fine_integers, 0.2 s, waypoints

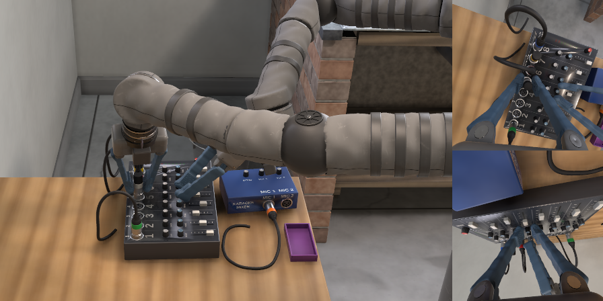R 630 -11 883, 64 12 -76, -19 98 0, 17. L 722 3 897, 10 -29 -95, -95 -32 -1, 17. Camera 457 1151 1727, 7 -84 -54, -99 -10 4
62997,-1130,88340,-2319,24267,816,1713,72174,291,89726,23890,-17148,3822,1692

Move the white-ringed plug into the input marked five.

63003,-1123,87442,-2306,24351,798,1743,72119,369,87827,23885,-17118,3753,10
